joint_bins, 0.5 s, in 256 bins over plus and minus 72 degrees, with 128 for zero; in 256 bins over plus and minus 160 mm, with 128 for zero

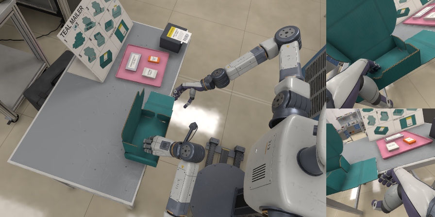R joints 11 88 -47 126 10 -16 133, 449 -275 -15, 22 74 -64, 92 -38 -12, 52, tips 15 13 124, 21 80 125, 4 80 125, -13 81 122, -28 83 109. L joints 50 19 -69 120 14 -97 78, 477 -23 12, 12 -14 -98, -99 0 -12, 92, tips 15 6 124, 21 -100 126, 4 -100 125, -12 -101 122, -28 -99 105. Torso joints 586. Base. Camera 435 288 994, 7 -44 -89, -95 -30 7

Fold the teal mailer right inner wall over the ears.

137 132 131 134 168 128 90 138 128 128 128 128 128 128 128 128 128 128 128 128 128 128 128 128 128 128 128 128 128 128 246 128 128 128 128 128 128 128 128 129 128 128 128 128 128 128 128 128 128 128
